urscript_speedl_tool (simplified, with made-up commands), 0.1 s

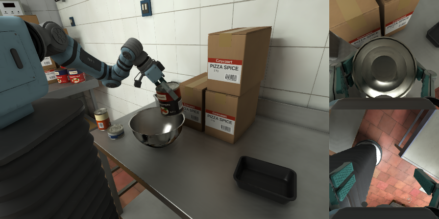R -284 147 69, 0 100 0, -23 0 -97, 120. L 1 269 698, 53 83 17, 32 -1 -95, 99. Camera 521, -4 44 90, 100 9 0

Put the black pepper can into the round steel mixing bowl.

right: speedl(in_tool([0.000, 0.000, 0.000, 0.00, 0.00, 0.00]), a=5)
right: rq_move(0)
left: speedl(in_tool([-0.134, -0.112, -0.032, 0.33, -0.32, -0.45]), a=5)
left: rq_move(70)
